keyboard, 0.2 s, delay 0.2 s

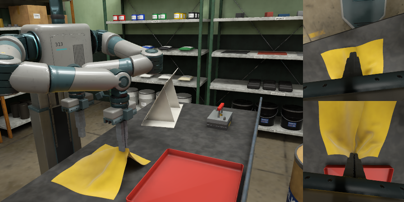R -115 440 809, 1 100 1, 55 -1 83, 2. L -303 440 932, 0 100 0, 55 0 83, 0. Base. Camera 563, -1 31 95, 100 2 0

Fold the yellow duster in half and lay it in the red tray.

R> f6 q1 x1 L> d8 f26 s4 q2 z52
